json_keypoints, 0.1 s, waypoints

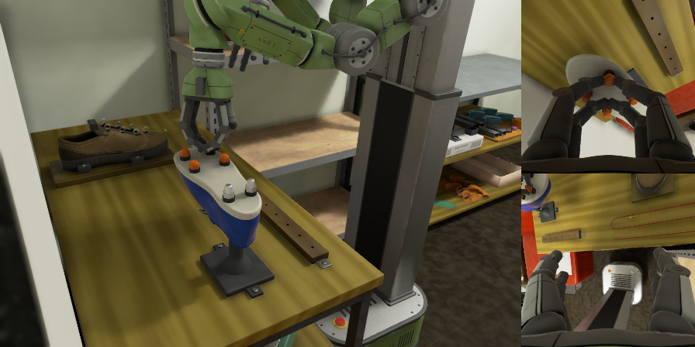R 344 -164 268, 37 32 -87, 0 -94 -34, 126, tips 18 -74 147, 18 74 147, -18 74 147, -18 -74 147. L 597 157 195, 12 13 -98, -75 66 0, 11, tips 19 15 146, 18 -13 146, -18 -5 143, -18 6 143. Base. Camera 872 878 538, -43 -77 -47, -88 47 2
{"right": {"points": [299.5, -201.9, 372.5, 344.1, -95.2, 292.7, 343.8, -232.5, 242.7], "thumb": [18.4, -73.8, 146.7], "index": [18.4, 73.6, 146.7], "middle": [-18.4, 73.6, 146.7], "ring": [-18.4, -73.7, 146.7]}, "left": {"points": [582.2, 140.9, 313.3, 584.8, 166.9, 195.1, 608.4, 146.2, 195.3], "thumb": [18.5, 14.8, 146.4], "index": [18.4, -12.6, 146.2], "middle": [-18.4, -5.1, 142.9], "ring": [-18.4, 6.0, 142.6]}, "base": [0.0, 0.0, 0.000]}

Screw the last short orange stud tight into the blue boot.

{"right": {"points": [300.2, -201.0, 372.4, 344.8, -94.3, 292.6, 344.6, -231.6, 242.7]}, "left": {"points": [580.8, 143.2, 313.6, 600.7, 156.9, 195.6, 604.0, 137.2, 195.6], "thumb": [18.5, 0.4, 140.4], "index": [18.4, 9.7, 135.4], "middle": [-18.4, 6.5, 137.1], "ring": [-18.4, -5.0, 137.0]}, "base": [0.2, 0.0, -0.001]}
